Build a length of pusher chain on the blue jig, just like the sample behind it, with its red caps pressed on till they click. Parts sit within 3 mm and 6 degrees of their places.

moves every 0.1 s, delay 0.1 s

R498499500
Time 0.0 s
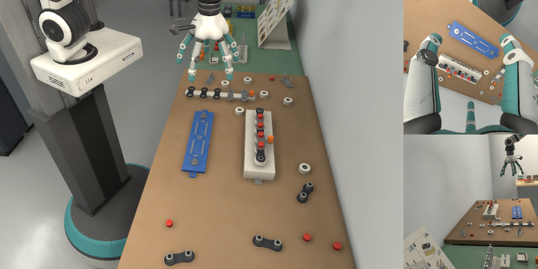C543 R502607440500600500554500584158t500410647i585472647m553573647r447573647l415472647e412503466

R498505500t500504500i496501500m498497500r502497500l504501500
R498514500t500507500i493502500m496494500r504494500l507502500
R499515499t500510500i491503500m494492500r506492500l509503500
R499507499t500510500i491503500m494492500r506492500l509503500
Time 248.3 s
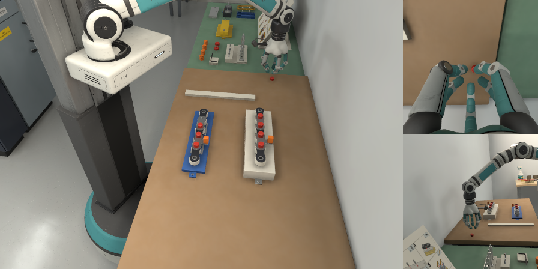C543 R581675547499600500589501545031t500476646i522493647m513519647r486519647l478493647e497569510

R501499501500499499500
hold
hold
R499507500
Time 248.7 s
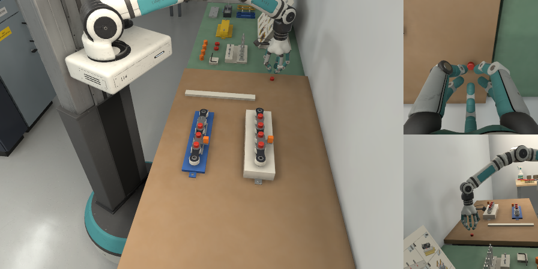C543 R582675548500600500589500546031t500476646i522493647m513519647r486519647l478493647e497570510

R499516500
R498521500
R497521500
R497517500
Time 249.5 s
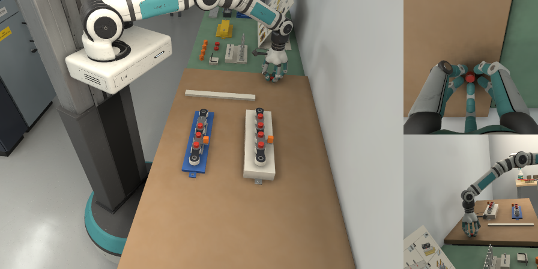C543 R582688549500600500589501546031t500476646i522493647m513519647r486519647l478493647e498579511

R499498499t500501500i498500500m499498500r501499500l502501500
Rt500505500i495501500m497496500r503496500l505502500
Rm497496500
Rt500505500i495502500m497495500r503496500l505502500
Rt500505500i495502500m497495500r503496500l505502500
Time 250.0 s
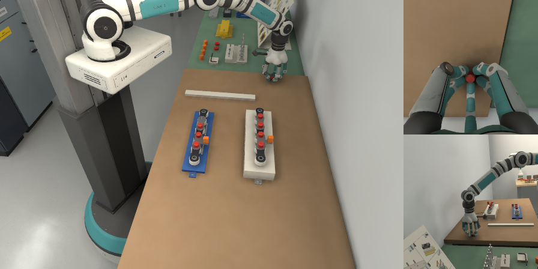C543 R582688549500600500589500546022t500481646i518494647m511516647r489516647l482494647e498579511

Rt500505500i495502500m497495500r503496500l505502500
Rt500505500m499499500r503495500l501500500
Rt500503498i495502497m497495497r503496497l506502497
Rt500506496i489504493m493490493r507491493l511504493
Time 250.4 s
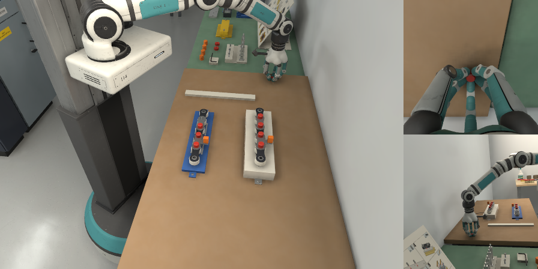C543 R582687549500600500589500546017t500484648i516495648m510514648r490513648l484495648e498579511

Rt500510493i484505489m490486489r510487489l516505489
Rm490487490l516505490
Ri485505491m491487491r508488491l515505491
Rr508488492
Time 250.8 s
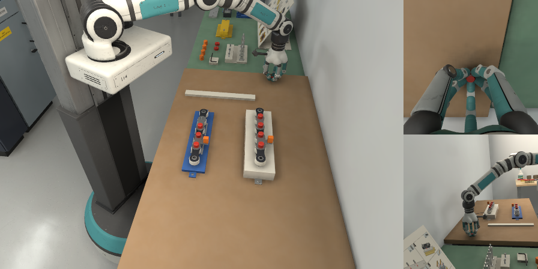C543 R582688549500600500589500546014t500485646i514495646m509512646r491512646l486495646e498579511

hold
hold
R494490496
R488483490501501500500
R479484481
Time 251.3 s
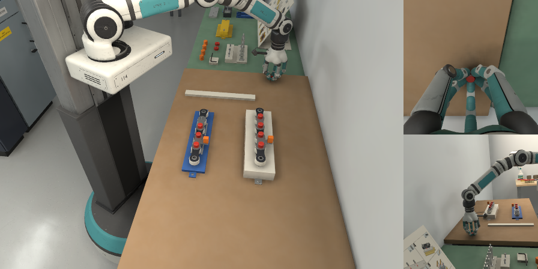C543 R580684547500600500589500545014t500485646i514495646m509512646r491512646l486495646e497572510

R470490472500500500500
R464492467
R461493464l514506492
R460493463
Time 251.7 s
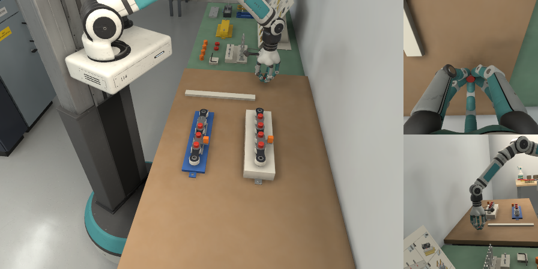C543 R566681533501600501589499545014t500485646i514495646m509512646r491512646l486495646e493552504

R459492463
R459492463
R460493463
R460493463
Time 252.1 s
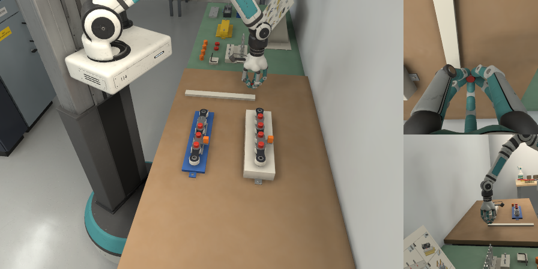C543 R551678519501600501589499545014t500485646i514495646m509512646r491512646l485495646e488540498

R460493463
R460493463
R460493463
R460493463
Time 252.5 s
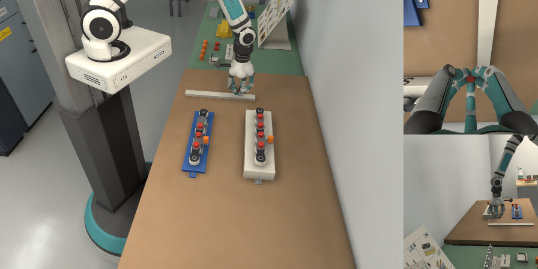C543 R534676502500600501589499545014t500485646i514495646m509512646r491512646l485495646e481529490

R460493463r507487492l515507491
R460493463
R460493463
R460493463
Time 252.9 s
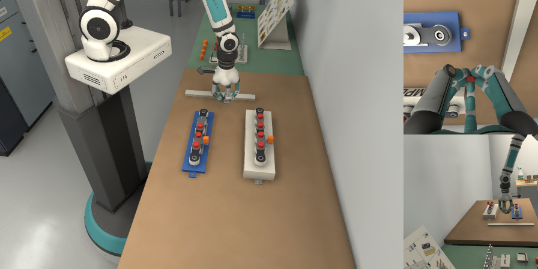C543 R518673486500600501589499545014t500485646i514495646m509512646r491512646l485495646e473520482

R460493463
R462494466
R466495470
R476501478
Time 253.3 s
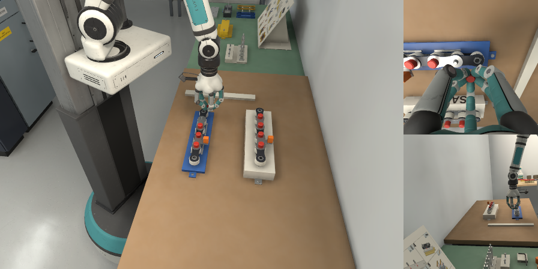C543 R500670469500600501589499545014t500485646i514495646m509512646r491512646l485495646e463513471

R485507486
R493507493
hold
R499499499
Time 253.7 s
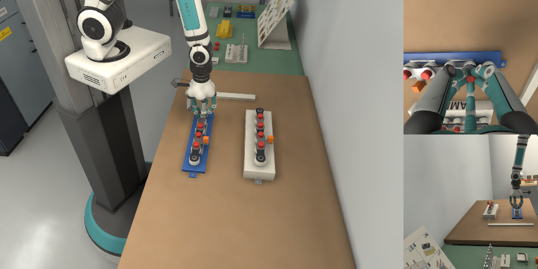C543 R496673465500600501589500545014t500485646i514495646m509512646r491512646l485495646e464513469

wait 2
R499499500
R499500500
R500502499
R501503498
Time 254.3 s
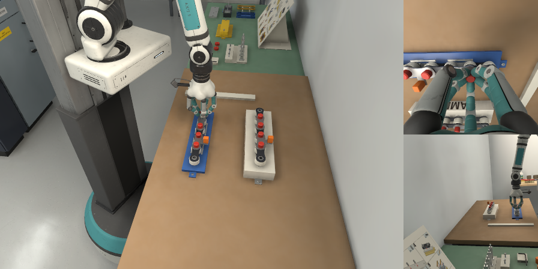C543 R496673465500600500589500545014t500485646i514495646m509512646r491512646l485495646e464514469

R500504498
R499505499
R498505500
R499505500
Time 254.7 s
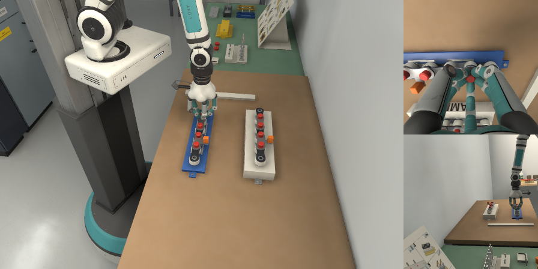C543 R497675464500600500589500545014t500485646i514495646m509512646r491512646l485495646e466515468

R499505500
R499505500
R499504500
hold
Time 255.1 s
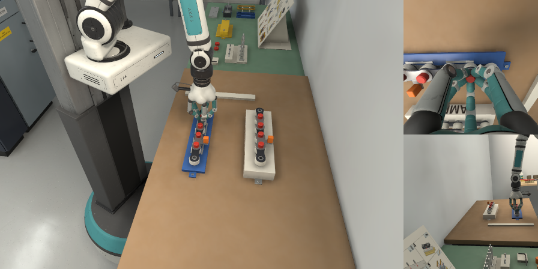C543 R497677464500600500589500545014t500485646i514495646m509512646r491512646l485495646e468516468

hold
R499501500499500500500t500506497i492502496m496493496r504493496l508504496
R499499500t500501500i499500500m500499500r500499500l501500500
Rt500499500i501500500m500501500r500501500l499500500
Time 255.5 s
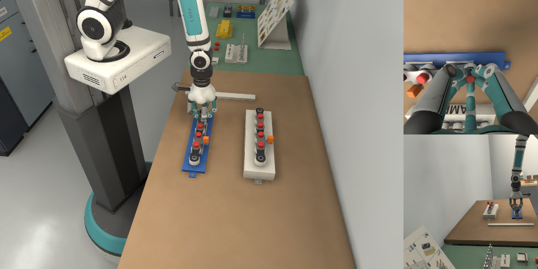C543 R497677464500600500589500545014t500485646i514495646m509512646r491512646l485495646e468516468

Rm500501500
Rt500499499i501500499m500501499r500501499l500500499
Rm501501499r499501499l499500499
Rt500498500i502499500m502502500r498502500l498500500
Rt500498500i502499500l498500500
Rt500499500m501501500r499501500
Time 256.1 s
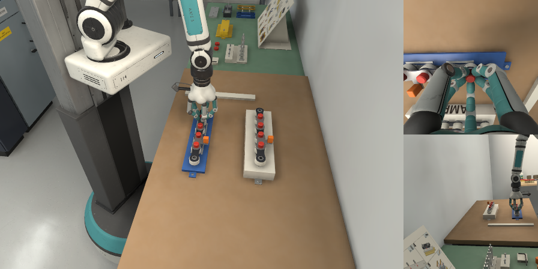C543 R497677464500600499589500545021t500481646i517494646m511515646r489515646l483494646e468516468

R499497499i501500500
R499489499i501500500m501501500l499500500
R498479500t500498500i503500500m502502500r499502500l497499500
R498467500t500494500i506498500m504505500r497505500l494498500
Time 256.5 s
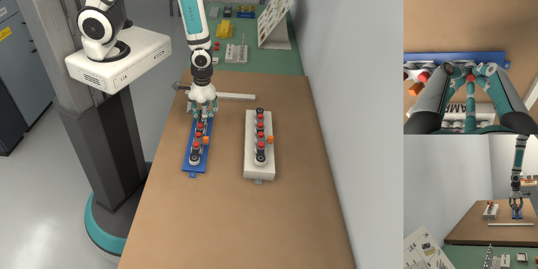C543 R497675464500600499589500545022t500481646i518494646m511515646r489515646l482494646e466515469

R499460500t500491501i509497501m505507501r495508501l491497501
R499461500t500489501i510497501m506509501r493509501l490496501
R499467500i508498500m505507500l492497500
R499475500r497504500
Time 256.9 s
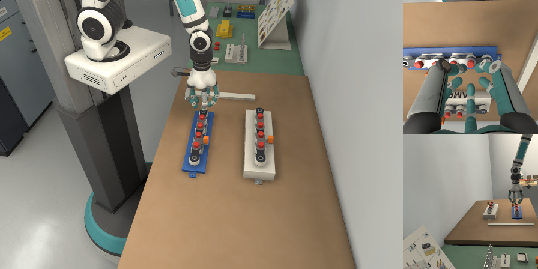C543 R497660464500600499589500545040t500472647i527491647m516522647r484522647l473491647e450506471

R499483500t500498500
R499491499
hold
hold
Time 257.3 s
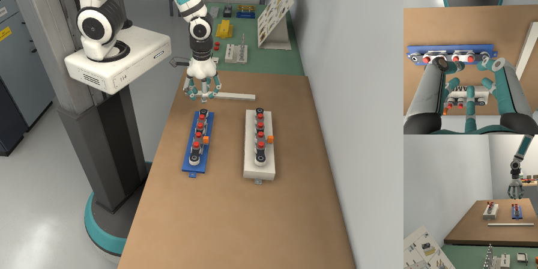C543 R496652464500600499589500545049t500467647i531490646m519526646r481526647l469490646e441504472

hold
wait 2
R499500499
hold
hold
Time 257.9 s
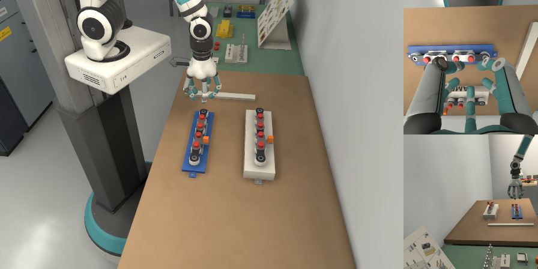C543 R497652464500600499589500545050t500467647i531490646m519526646r481526647l469490647e442504472

hold
R499500500
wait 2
R499499499
hold
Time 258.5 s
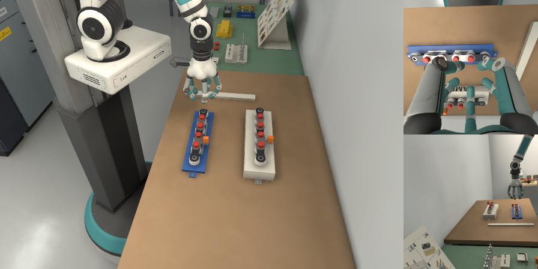C543 R497652464500600499589500545050t500467647i531490646m519526646r481526647l469490647e442504472

hold
hold
hold
hold
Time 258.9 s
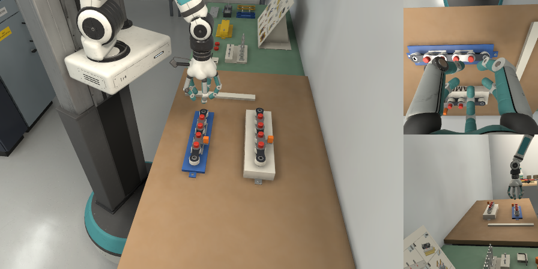C543 R497652464500600499589500545050t500467647i531490646m519526646r481526647l469490647e442504472

hold
hold
hold
hold
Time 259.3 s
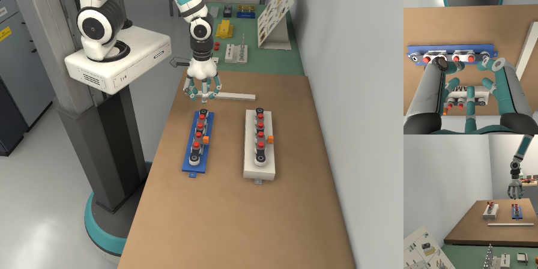C543 R497652464500600499589500545050t500467647i531490646m519526646r481526647l469490647e442504472

done
